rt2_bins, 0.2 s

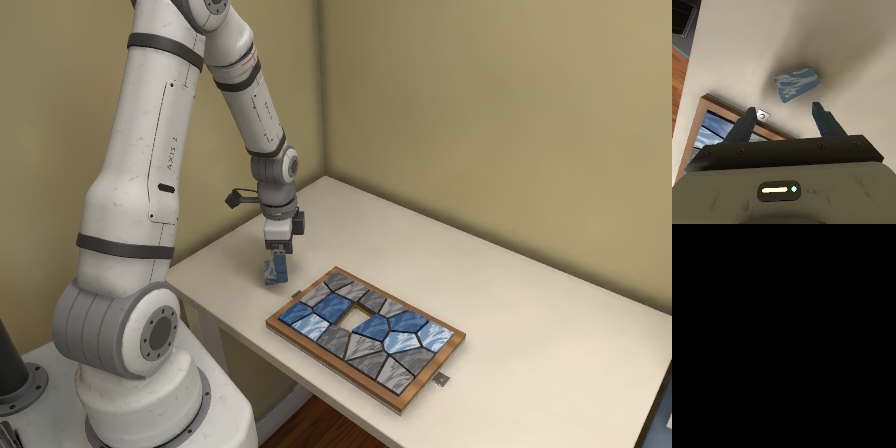R 419 200 52, 0 -1 -100, 67 74 0, 80. Camera -22 -525 729, 51 64 -57, 77 -64 -3

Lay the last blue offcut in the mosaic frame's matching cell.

0 127 148 125 129 127 162 70
